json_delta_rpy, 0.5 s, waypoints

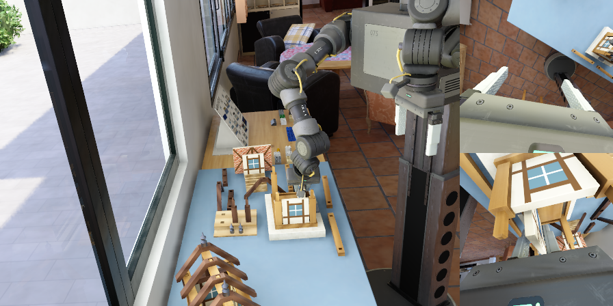R 388 -130 149, -27 -50 -82, 88 -47 0, 28. L 442 400 540, 0 0 -100, -26 -97 0, 110. Base. Camera 1198 1054 978, -38 -82 -42, -89 45 -10

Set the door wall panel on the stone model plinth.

{"right": {"position": {"x": 2.5, "y": 4.5, "z": -2.9}, "rotation": {"roll": 30.9, "pitch": -14.9, "yaw": -4.0}}, "left": {"position": {"x": -0.1, "y": 0.1, "z": 0.0}}}
